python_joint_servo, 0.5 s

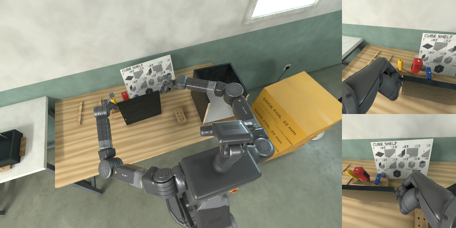R joints 90 11 -97 64 77 -44 86, 630 78 1035, -6 61 -79, 96 -17 -21, 0, tips 21 44 80, 17 47 124, 6 43 74, -10 40 66, -22 39 60. L joints 50 49 -28 76 57 -67 51, 620 394 1035, 21 -50 -84, -85 -52 10, 0, tips 21 -44 80, 18 -45 123, 6 -43 74, -10 -40 66, -22 -39 60. Torso joints 361. Base. Camera -127 236 2033, 49 -15 -86, -31 -95 -2
right.servo_j([1.568, 0.189, -1.693, 1.112, 1.349, -0.774, 1.498])
right.gripper.move(0.000)
right.move_thumb(0.021, 0.044, 0.080)
right.move_index(0.017, 0.047, 0.124)
right.move_middle(0.006, 0.043, 0.074)
right.move_ring(-0.010, 0.040, 0.066)
right.move_little(-0.022, 0.039, 0.060)
left.servo_j([0.873, 0.857, -0.482, 1.335, 0.991, -1.161, 0.890])
left.gripper.move(0.000)
left.move_thumb(0.021, -0.044, 0.080)
left.move_index(0.018, -0.045, 0.123)
left.move_middle(0.006, -0.043, 0.074)
left.move_ring(-0.010, -0.040, 0.066)
left.move_little(-0.022, -0.039, 0.060)
torso.move(0.361)
base.move(0.000, 0.000, 0.000)

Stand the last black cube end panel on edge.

right.servo_j([1.562, 0.165, -1.685, 1.083, 1.371, -0.778, 1.475])
right.move_thumb(0.021, 0.044, 0.081)
right.move_index(0.016, 0.050, 0.125)
right.move_ring(-0.010, 0.040, 0.067)
right.move_little(-0.022, 0.039, 0.059)
left.servo_j([0.889, 0.837, -0.492, 1.324, 0.987, -1.168, 0.896])
left.move_index(0.019, -0.038, 0.120)
left.move_ring(-0.010, -0.041, 0.066)
